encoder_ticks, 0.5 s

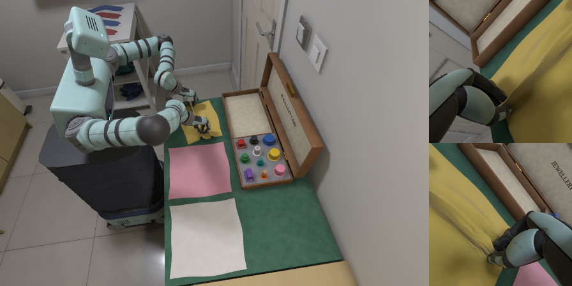R joints 124 54 -115 124 -149 68 -91, 515 -86 23, 0 0 -100, 99 13 0, 1, tips 11 29 105, 17 41 105, 2 45 106. L joints 85 53 -70 132 85 -121 143, 477 96 22, 0 -1 -100, -99 -12 0, 0, tips 13 -36 103, 17 -47 104, 3 -50 103. Torso joints 124. Base. Camera 535 -813 883, 3 60 -80, 99 -13 -7
3457,2660,744,3464,352,2816,1015,1,11,29,105,17,41,105,2,45,106,3012,2646,1249,3544,3010,666,3672,0,13,-36,103,17,-47,104,3,-50,103,124,0,0,2048

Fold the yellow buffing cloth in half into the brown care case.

3503,2683,758,3493,402,2848,1005,0,14,50,98,16,30,100,3,38,103,3044,2668,1282,3546,3056,682,3622,0,14,-46,99,17,-37,102,3,-48,104,124,0,0,2048
